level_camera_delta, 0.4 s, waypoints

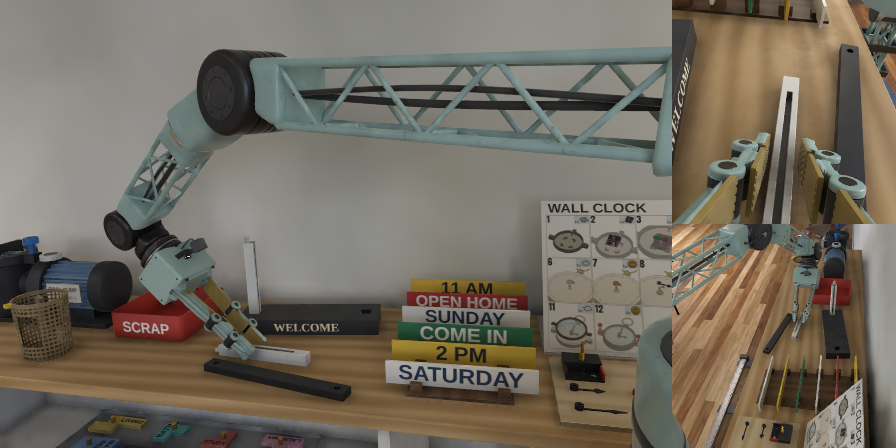R -198 431 1010, 68 68 -27, -37 0 -93, 31. Camera 463, -1 20 98, 100 5 0

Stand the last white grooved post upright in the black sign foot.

R501500500500500500469
